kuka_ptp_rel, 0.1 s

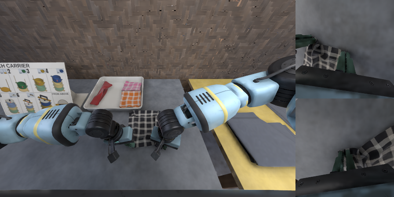R joints 127 20 -121 122 83 -62 120, 362 -70 813, 0 0 -100, 32 95 0, 9. L joints 98 43 -92 129 71 -65 86, 363 76 828, 1 -38 -93, 0 93 -38, 2. Torso joints 399. Base. Head 0 46. Camera 197 0 1305, 70 0 -72, 0 -100 0

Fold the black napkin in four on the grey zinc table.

R: PTP_REL {A1 -0.15, A2 -0.02, A3 0.19, A4 -0.39, A5 0.66, A6 -0.02, A7 -0.15}
R: GRIP(5.6)
L: GRIP(5.3)
